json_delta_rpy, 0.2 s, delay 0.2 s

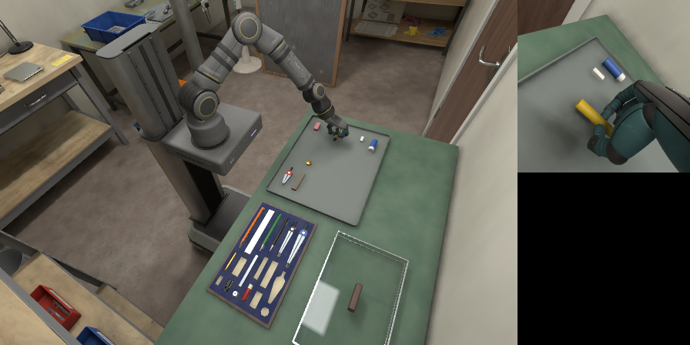R 458 282 22, 0 0 -100, 100 -4 0, 2, tips 15 28 90, 15 47 92, 6 37 55. Base. Camera 628 -493 799, -37 49 -79, 87 49 -11

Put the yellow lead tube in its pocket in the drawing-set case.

{"arm": {"position": {"x": 9.0, "y": -45.3, "z": 2.3}, "grip": 0.00}}
